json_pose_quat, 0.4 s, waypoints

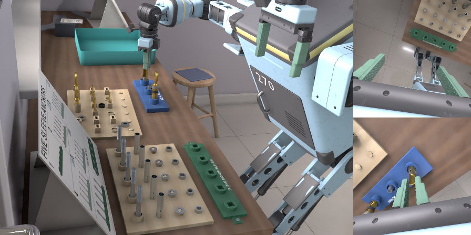R 347 -505 105, -1 0 -100, -62 -79 0, 14. L 368 278 419, 0 0 -100, 0 -100 0, 110. Base. Camera 907 907 689, -40 -79 -47, -91 41 9
{"right": {"position": [0.347, -0.505, 0.105], "rotation": [0.001, 0.945, -0.326, -0.004], "gripper": 0.014}, "left": {"position": [0.368, 0.278, 0.419], "rotation": [0.000, -1.000, -0.001, 0.000], "gripper": 0.110}, "base": [0.000, 0.000, 0.000]}

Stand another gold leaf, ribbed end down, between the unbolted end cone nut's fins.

{"right": {"position": [0.346, -0.505, 0.104], "gripper": 0.025}}
